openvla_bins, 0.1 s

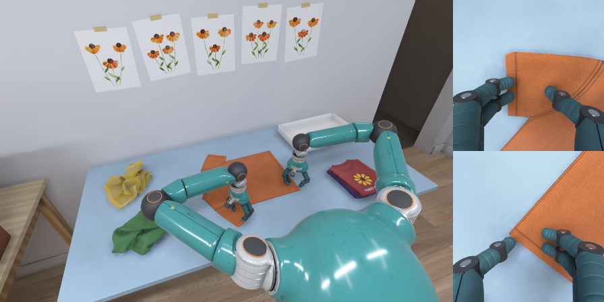R 318 150 1113, 6 79 61, -89 -24 40, 35, tips 0 -27 145, 12 26 146, -12 26 146. L 56 259 1005, 7 79 61, -76 -36 55, 41, tips 0 31 146, 12 -27 147, -12 -27 147. Base. Camera 843, -6 -80 -60

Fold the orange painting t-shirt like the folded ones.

128 129 130 128 128 128 73 128 128 128 128 128 128 128 128 128 127 129 129 128 128 128 67 128 134 131 128 119 129 128 119 129 128 128 128
